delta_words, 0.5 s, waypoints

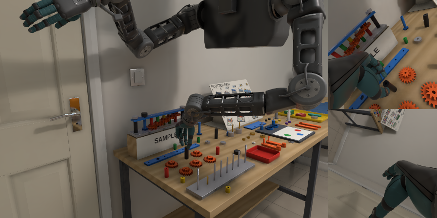R -322 -84 663, -87 44 21, -16 15 -97, 96, tips 15 -12 123, 21 106 124, 4 106 125, -13 107 122. L 90 383 932, 0 100 1, 35 1 -94, 25, tips 15 -27 124, 24 -67 125, 6 -66 125, -10 -40 66. Base. Camera 451, 0 23 97, 100 2 0

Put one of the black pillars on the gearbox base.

R right 0 tipright 1 L right 1 down 24 open 1t500501500i500500500m500499500r500500499 B500500500
